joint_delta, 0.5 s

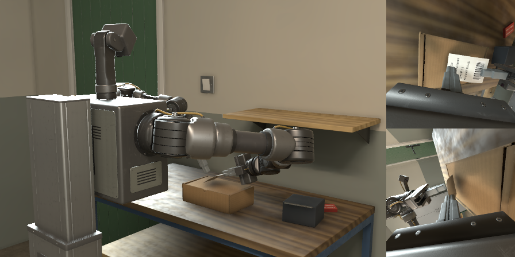R joints 82 33 -106 86 -7 33 -20, 586 -33 132, -1 94 -34, 0 -34 -94, 0. L joints 98 25 -104 95 -52 6 -19, 588 76 126, 16 -43 -89, -7 -90 42, 0. Torso joints 693. Base. Camera -759 -1103 598, 72 67 -17, 68 -73 -1

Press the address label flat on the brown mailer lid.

R467489494472513506474499 L458467493474522466493501 B500500500
